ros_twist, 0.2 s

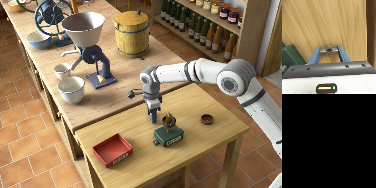R 709 69 15, 0 0 -100, 88 -48 0, 51. Camera 14 772 946, 57 -53 -63, -70 -71 -4

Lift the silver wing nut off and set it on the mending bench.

twist: {linear: {x: 0.000, y: 0.000, z: 0.000}, angular: {x: 0.00, y: 0.00, z: 0.00}}
gripper: {position: 0.064}
